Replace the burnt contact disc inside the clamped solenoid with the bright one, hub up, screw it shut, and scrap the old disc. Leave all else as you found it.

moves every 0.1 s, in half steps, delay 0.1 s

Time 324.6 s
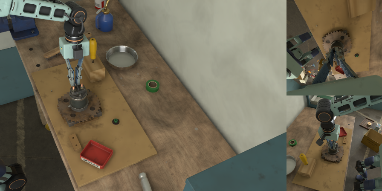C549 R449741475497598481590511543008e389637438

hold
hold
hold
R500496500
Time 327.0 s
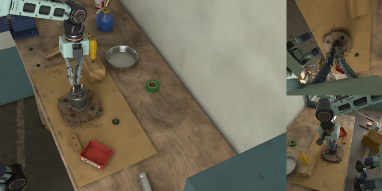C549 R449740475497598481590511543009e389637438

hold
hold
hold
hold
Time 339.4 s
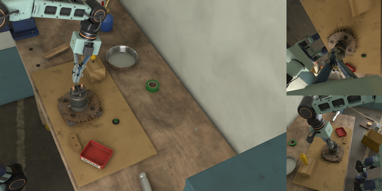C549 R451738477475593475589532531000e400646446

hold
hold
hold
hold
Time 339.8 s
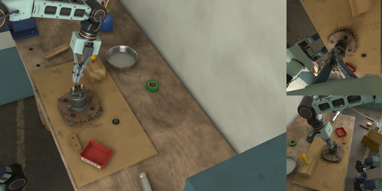C549 R451738477475593475589532531000e400646446

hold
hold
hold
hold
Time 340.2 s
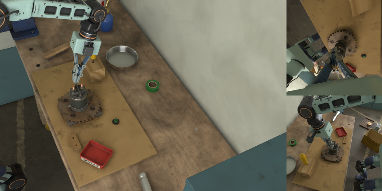C549 R451738477475593475589532531000e400646446

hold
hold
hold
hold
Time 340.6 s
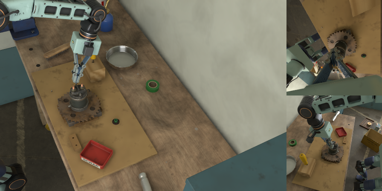C549 R451738477475593475589532531000e400646446

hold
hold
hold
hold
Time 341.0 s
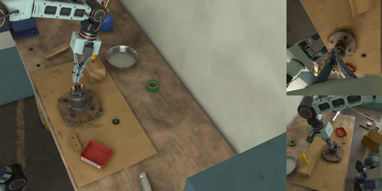C549 R451738477475593475589532531000e400646446

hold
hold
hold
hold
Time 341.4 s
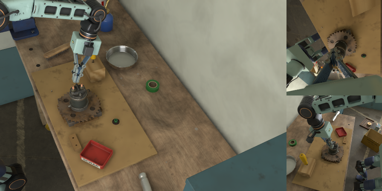C549 R451738477475593475589532531000e400646446

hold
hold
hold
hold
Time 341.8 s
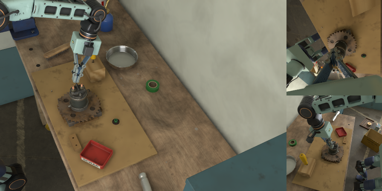C549 R451738477475593475589532531000e400646446

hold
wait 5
R500500500500500500518
hold
hold
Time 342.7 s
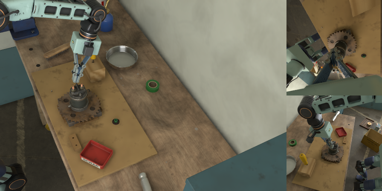C549 R451738477475593475589532531000e400646446

hold
hold
hold
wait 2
R499496502506510491497
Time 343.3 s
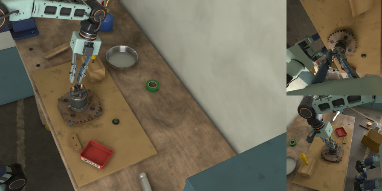C549 R451738477475593475589532531018e400646446

R500492504514520482500
R500486504519528473500
R502486507523532470500
R502486507521534469500
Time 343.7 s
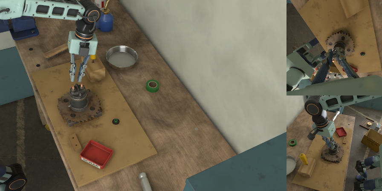C549 R451737478484598486596519521015e394640441

R502488505517534474500
R500492504510536485500
R501496503504538495500
R502498501500544500500
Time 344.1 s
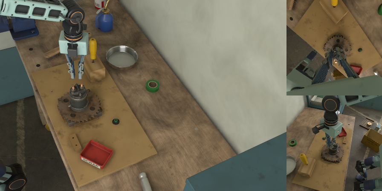C549 R451735479500600500600500496015e385633431

R500498500500550500500
R497500501498554499500
R500500500498556499500
R500498500500558500500
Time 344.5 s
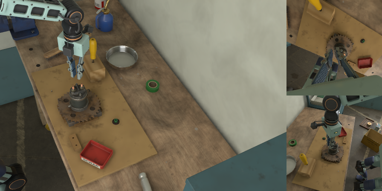C549 R451734479500600500592500461015e384633432

R500498500500558500500
R500498500500556500500
R500500500500554500500
R500500500500552500500
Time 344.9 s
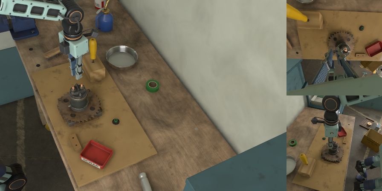C549 R451734479500600500567500426015e383634433

R500500500500548500500
R500498500500550500500
R501500498498550499500e489502511
R500500500499548497500
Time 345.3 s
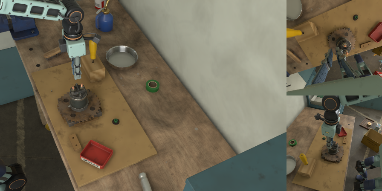C549 R451734479500600500534500406015e382634434

R499500502501544498500
R500500500500546500500
R500502500500554500500
R500502500500556500500
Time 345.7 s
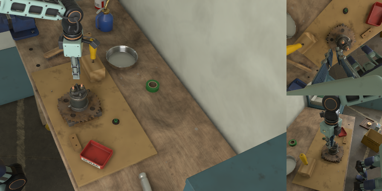C549 R451734479500600500499500400015e381634436

R500500500500556500500
R500500500500556500500
R500502500501556498500
R500502500501556498500
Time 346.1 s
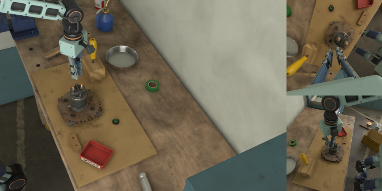C549 R451734479500600500457500410015e380635438

R500500500500556500500
R500500500500548500500
R500502500498540499500
R500502500493540497500e490508524
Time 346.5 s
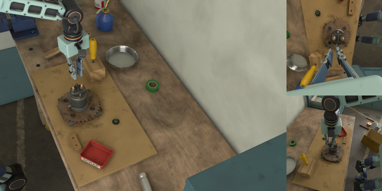C549 R451734479500600500425500434015e379635439

R500504500487540495500
R500508500480542492500
R501508496473546492500
R500510500470546490500
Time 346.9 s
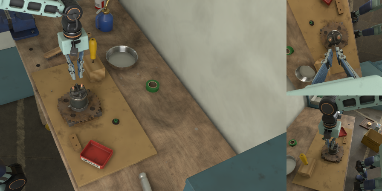C549 R451735479502600491409498460015e377638446

R500510500470544490500
R499512497477536493500
R501514498484526496500
R501516498493512497500
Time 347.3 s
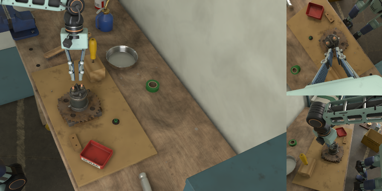C549 R451738479502595469400499491015e376647459

R500516500496504499500
hold
R500504500
hold
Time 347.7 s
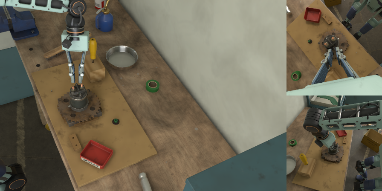C549 R451740478501594465400500497015e376650463

R500500500
hold
R500500500
R500502500
R500504500
R500504500
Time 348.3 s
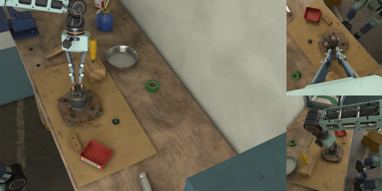C549 R451741478501594466400500497015e376650463

R499504502
R497504501
R500504500
R500504500
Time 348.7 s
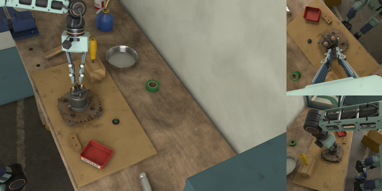C549 R451742479501594465400500497015e376650463

R500504500
hold
R500502500
R500504500
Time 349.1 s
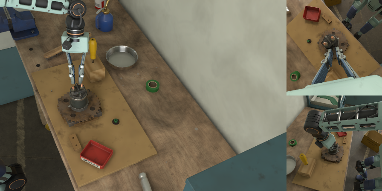C549 R451742478501594465400500497015e376650463

R500506500
R500504500
R500504500
hold
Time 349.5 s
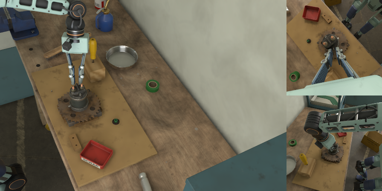C549 R451743479501594465400500497015e377650464

R500502500
R500500500
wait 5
R500500500500500500485
hold
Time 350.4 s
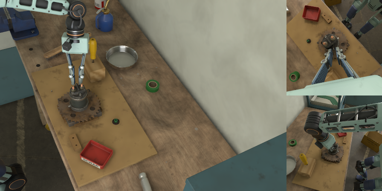C549 R451743479501594465400500497015e377650464

hold
hold
hold
hold
hold
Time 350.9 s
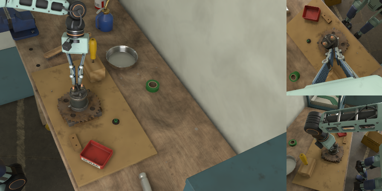C549 R451743479501594465400500497008e377650464

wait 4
R501500503
R500500504
R500500506
R501500509
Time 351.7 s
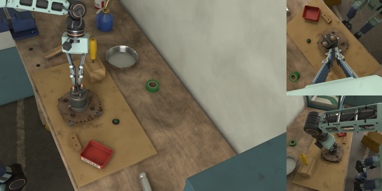C549 R451743479501594465400500497008e377651464

R500500511
R500500500500500500500
hold
hold
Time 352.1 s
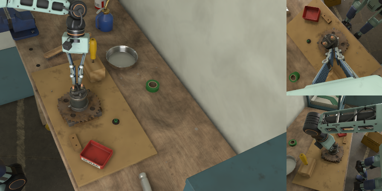C549 R451744479501594465400500498008e377651464

hold
hold
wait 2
R500500504503498499500
R500500506
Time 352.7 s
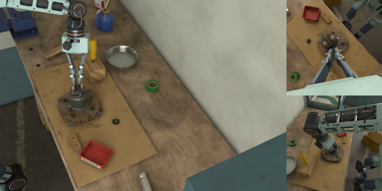C549 R451743479501594465400500497008e377651464

R501500509
R501500513
R502498516
R502498518
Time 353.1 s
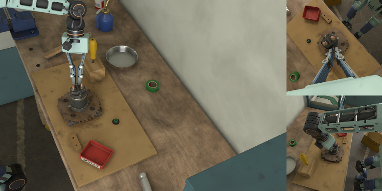C549 R451744479501594465400500497008e377651464

R500500517
R500500515
hold
hold
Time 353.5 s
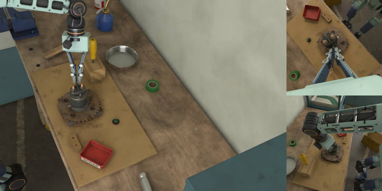C549 R451743481501594466400500497000e377651465

hold
hold
hold
hold
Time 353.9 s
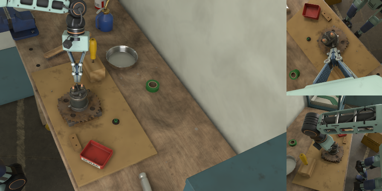C549 R451743481501594466400500497000e377651465

R500500500500500500524
hold
hold
hold
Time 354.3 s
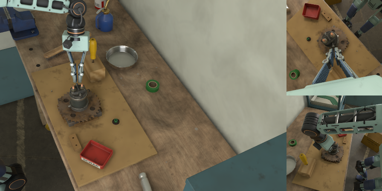C549 R451743481501594466400500497013e377651465

hold
hold
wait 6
R500500500500500500490
R500496496496498500500
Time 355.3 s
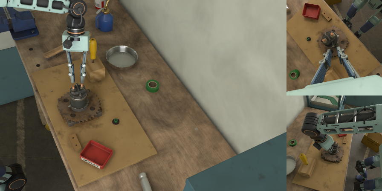C549 R451743481501594466400500497024e377651465

R499494491492496499500
R499494491491496501500
R499496491491496501500
R500498489
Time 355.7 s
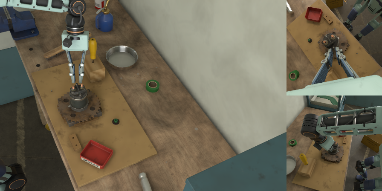C549 R451742480502592461400500494014e377652466

R499500491
hold
R501500498
hold
hold
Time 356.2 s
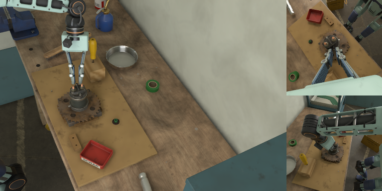C549 R451742478502591460400500493014e376652466

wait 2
R500502500
R500504500
R500504500
R500504500
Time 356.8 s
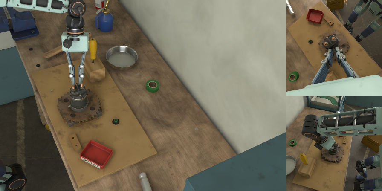C549 R451743478502591460400500493014e376652466

hold
R500504500
hold
R500504500
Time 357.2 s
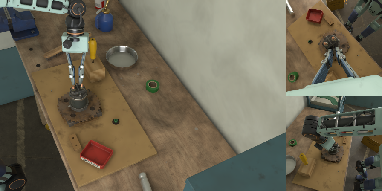C549 R451743478502591460400500493014e376652466

hold
R500500500
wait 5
R500500500500500500486
hold
